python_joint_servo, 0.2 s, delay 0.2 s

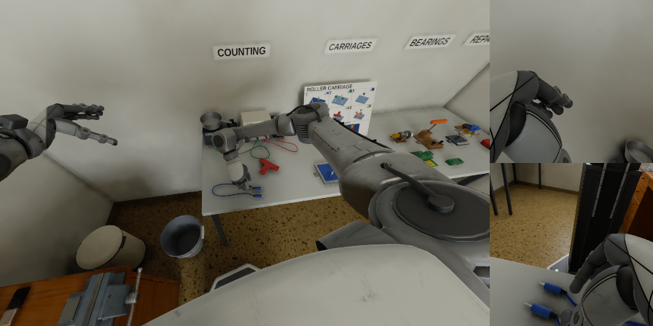R joints 65 36 -90 69 -73 98 72, 477 -194 48, -14 -42 -90, -94 33 0, 11, tips 16 31 122, 18 70 123, 7 47 80, -11 43 71. L joints 29 55 -2 120 -125 61 -111, 617 200 388, 36 -69 -63, -93 -27 -24, 104, tips 9 10 133, 25 -112 135, 7 -113 135, -11 -113 131. Torso joints 784. Base. Camera 127 -27 676, 58 -24 -78, -37 -93 0
right.servo_j([1.140, 0.636, -1.563, 1.205, -1.274, 1.718, 1.248])
right.gripper.move(0.011)
right.move_thumb(0.016, 0.031, 0.122)
right.move_index(0.018, 0.070, 0.123)
right.move_middle(0.007, 0.047, 0.080)
right.move_ring(-0.011, 0.043, 0.071)
left.servo_j([0.500, 0.953, -0.042, 2.098, -2.181, 1.065, -1.939])
left.gripper.move(0.104)
left.move_thumb(0.009, 0.010, 0.133)
left.move_index(0.025, -0.112, 0.135)
left.move_middle(0.007, -0.113, 0.135)
left.move_ring(-0.011, -0.113, 0.131)
torso.move(0.784)
base.move(0.000, 0.000, 0.000)

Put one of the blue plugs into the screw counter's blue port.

right.servo_j([1.089, 0.678, -1.573, 1.199, -1.295, 1.676, 1.210])
right.move_thumb(0.017, 0.031, 0.122)
left.servo_j([0.499, 0.953, -0.042, 2.097, -2.180, 1.064, -1.940])
